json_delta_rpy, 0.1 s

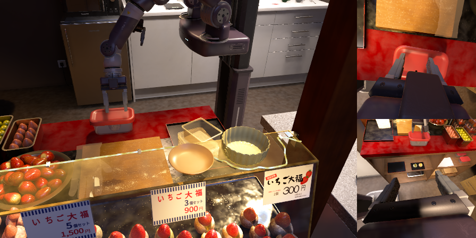R 408 -30 221, 22 77 -59, 96 -8 26, 94. L 515 405 98, 3 45 -89, 100 -7 0, 59. Camera 499 1337 654, -20 -81 -55, -97 23 1

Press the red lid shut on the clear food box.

{"left": {"position": {"x": 3.5, "y": 0.3, "z": -5.5}}}
